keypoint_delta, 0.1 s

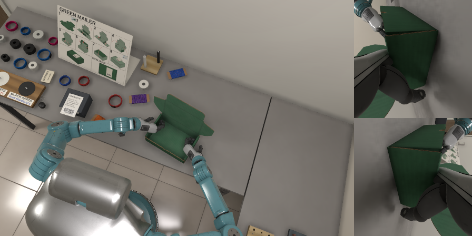R 170 1348 385, 43 65 62, -83 0 56, 34, tips 15 22 125, 21 71 126, 4 71 125. L -34 1348 506, 35 65 67, -89 0 46, 34, tips 15 -22 124, 21 -71 126, 4 -71 125. Base. Camera 1381, 5 93 36, 100 -5 0

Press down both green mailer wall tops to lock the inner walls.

R501518499497499502504500497t500500500i500500500m500500500 L500517501494500502502501497t500500500i499500500m500501500 B500500500
